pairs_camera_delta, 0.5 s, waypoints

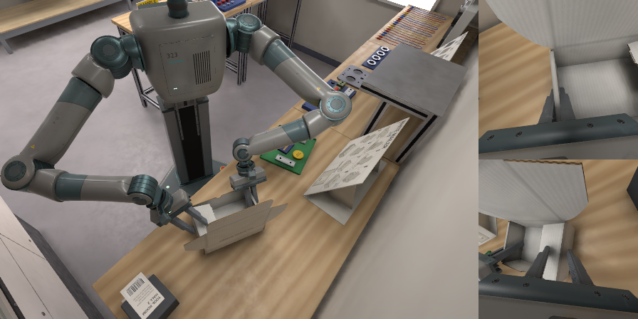R -144 231 917, 50 56 66, -82 56 14, 45. L 57 198 1031, 17 90 40, -91 30 -28, 9. Base. Camera 954, 4 -61 -79

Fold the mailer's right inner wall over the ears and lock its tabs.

R: position x=+4 y=+28 z=+44 rotation rx=-19.3 ry=-9.5 rz=+11.6 grip=-4 | L: position x=-1 y=+6 z=+9 rotation rx=+1.0 ry=-0.2 rz=+0.2 grip=-5 | base forward=+0 left=+0 turn_left=+0.0
